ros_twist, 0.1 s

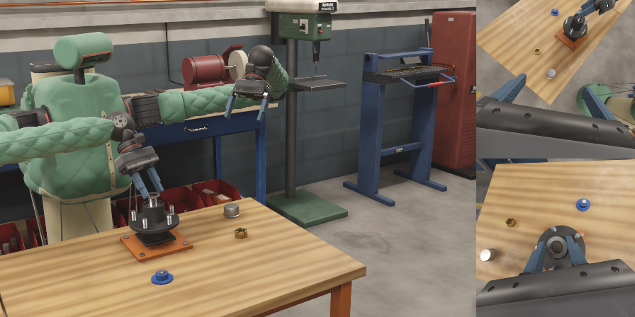R 753 -62 983, 58 15 -80, 25 -97 0, 41. L 667 314 1124, 24 -53 -81, -92 -40 -1, 110. Base. Camera 2041 -668 1515, -78 55 -30, 58 82 -2

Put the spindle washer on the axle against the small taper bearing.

right_twist: {linear: {x: 0.006, y: 0.002, z: -0.045}, angular: {x: 0.00, y: 0.00, z: 0.00}}
right_gripper: {position: 0.037}
left_twist: {linear: {x: 0.000, y: 0.000, z: 0.000}, angular: {x: 0.00, y: 0.00, z: 0.00}}
left_gripper: {position: 0.110}
cmd_vel: {linear: {x: 0.000, y: 0.000}, angular: {z: 0.00}}
